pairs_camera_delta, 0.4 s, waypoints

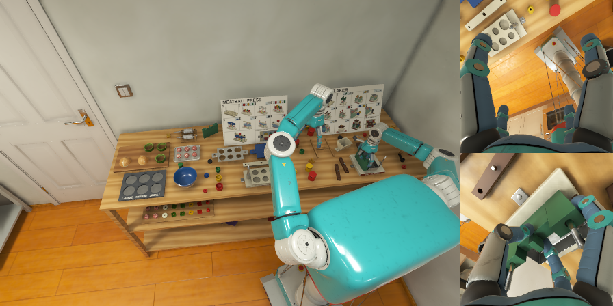R 778 25 1428, 5 66 75, 99 -11 3, 13, tips 0 -13 123, 61 0 123, 0 13 123, -61 0 123. L 355 -83 1097, 4 65 76, 94 -29 20, 126, tips 0 73 123, 73 0 123, 0 -73 123, -73 0 123. Base. Camera 1211, -4 -65 -76

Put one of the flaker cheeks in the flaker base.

R: position x=+0 y=+0 z=+0 grip=-2 thumb thumb_x=+0 thumb_y=-4 thumb_z=-1 index index_x=-2 index_y=+0 index_z=+2 middle middle_x=+0 middle_y=+1 middle_z=-1 ring ring_x=+3 ring_y=+0 ring_z=+2 | L: position x=+0 y=+0 z=+0
